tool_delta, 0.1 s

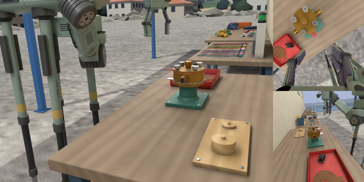R 82 71 1050, 1 100 0, -87 1 -49, 80. Base. Camera 350, -1 29 96, 100 5 0

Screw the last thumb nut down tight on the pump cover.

R488516506499499500500 B500500500
